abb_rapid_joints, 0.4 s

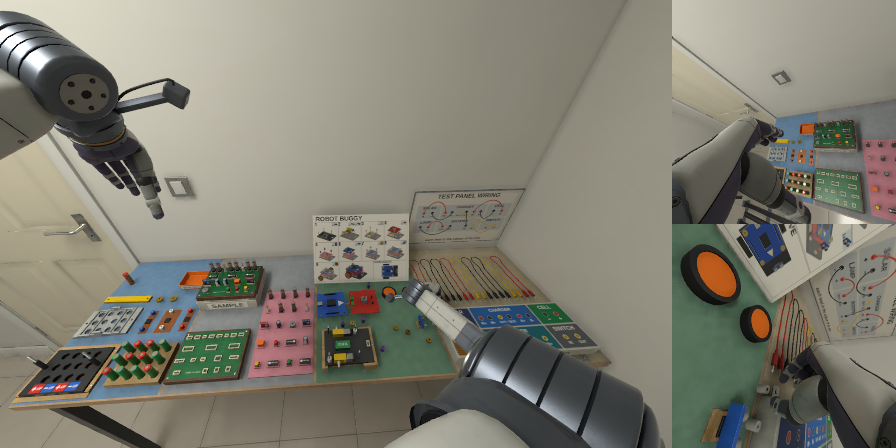R joints -14 39 11 84 -8 -71 44, 315 -659 44, -42 -32 -85, 60 -80 0, 11, tips 15 29 124, 15 65 125, 7 44 74, -10 40 66, -21 39 59. L joints 107 12 -74 78 68 -96 61, 614 -8 589, 0 0 -100, -100 0 0, 96, tips 15 12 123, 21 -106 124, 4 -106 125, -13 -107 122, -28 -104 102. Torso joints 859. Base. Camera 121 -54 788, 65 -50 -57, -61 -80 0
T_ROB_R: MoveAbsJ [-14.2,38.8,10.6,83.6,-7.8,-71.1,43.7], vmax, fine, tool0;
T_ROB_R: g_MoveTo 10.6;
T_ROB_R: Set_thumb [14.8,28.8,124.4];
T_ROB_R: Set_index [15.4,64.9,125.3];
T_ROB_R: Set_middle [6.7,43.8,73.7];
T_ROB_R: Set_ring [-10.1,40.1,65.9];
T_ROB_R: Set_little [-21.4,39.3,59.2];
T_ROB_L: MoveAbsJ [106.5,12.3,-73.9,77.7,67.9,-96.4,61.4], vmax, fine, tool0;
T_ROB_L: g_MoveTo 96.0;
T_ROB_L: Set_thumb [15.1,12.0,123.1];
T_ROB_L: Set_index [21.1,-105.7,124.2];
T_ROB_L: Set_middle [4.0,-106.2,125.3];
T_ROB_L: Set_ring [-12.5,-106.9,121.5];
T_ROB_L: Set_little [-28.1,-104.4,102.2];
Set_torso [858.8];
Set_base [0.0,0.0,0.0];

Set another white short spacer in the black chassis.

T_ROB_R: MoveAbsJ [-13.8,39.0,9.1,81.9,-8.0,-69.9,44.9], vmax, fine, tool0;
T_ROB_R: Set_thumb [14.9,28.7,124.4];
T_ROB_R: Set_index [14.7,64.4,125.2];
T_ROB_R: Set_middle [6.6,43.8,72.9];
T_ROB_R: Set_ring [-10.1,40.0,65.7];
T_ROB_R: Set_little [-21.5,39.8,58.8];
T_ROB_L: MoveAbsJ [106.5,12.2,-74.0,77.7,67.9,-96.4,61.4], vmax, fine, tool0;
Set_base [0.1,0.1,0.0];
